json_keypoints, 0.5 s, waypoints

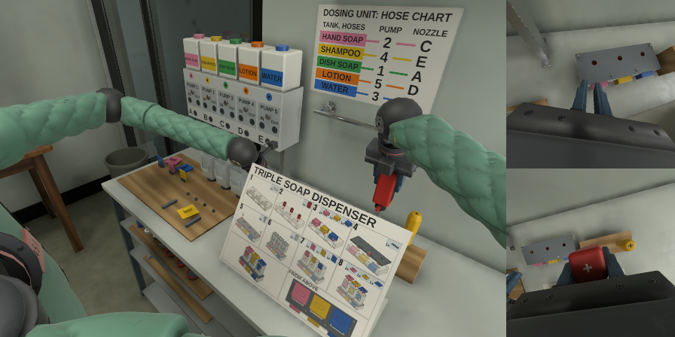R 852 -289 249, 33 1 -94, 1 -100 -1, 42. L 812 27 107, 59 -26 -77, -41 -91 0, 13. Base. Camera 163 -458 669, 62 58 -52, 68 -73 0
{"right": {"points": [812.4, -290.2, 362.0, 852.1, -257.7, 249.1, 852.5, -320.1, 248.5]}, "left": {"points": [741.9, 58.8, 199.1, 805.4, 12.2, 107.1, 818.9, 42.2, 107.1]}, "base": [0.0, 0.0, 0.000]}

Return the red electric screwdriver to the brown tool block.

{"right": {"points": [813.6, -290.0, 350.8, 853.4, -262.6, 237.9, 853.8, -314.7, 237.5]}, "left": {"points": [742.0, 58.8, 198.8, 805.5, 12.2, 106.8, 818.9, 42.2, 106.8]}}
